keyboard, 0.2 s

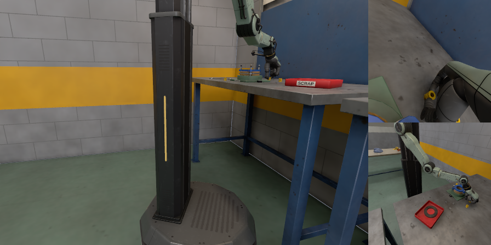R 593 73 1452, 0 100 0, 74 0 67, 6, tips 23 38 128, 24 73 130, 8 52 84, -14 48 74. Base. Camera 942, 0 26 97, 100 -1 0

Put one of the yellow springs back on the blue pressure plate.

> r10 x6 index 0 -1 0 middle 0 0 -2 ring 0 1 -3
